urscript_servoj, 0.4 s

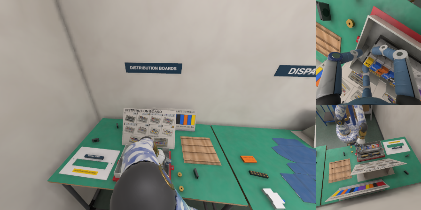R joints -89 30 -59 122 6 41 -57, 400 158 83, 21 -31 -93, 11 95 -29, 39, tips 0 -24 144, 24 4 140, -32 9 146. Torso joints 522. Base. Camera 28 158 720, 86 6 -51, 7 -100 0
servoj([-1.5447, 0.5258, -1.0337, 2.1366, 0.0998, 0.7131, -0.9875])
rq_move(185)
set_thumb([0.000, -0.024, 0.144])
set_index([0.024, 0.004, 0.140])
set_middle([-0.032, 0.009, 0.146])
set_torso([0.522])
set_base([0.000, 0.000, 0.0000])

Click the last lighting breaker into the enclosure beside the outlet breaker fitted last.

servoj([-1.5676, 0.5237, -1.0557, 2.1448, 0.0758, 0.7055, -0.9727])
rq_move(144)
set_thumb([0.000, -0.040, 0.147])
set_index([0.036, 0.018, 0.146])
set_middle([-0.035, 0.018, 0.146])
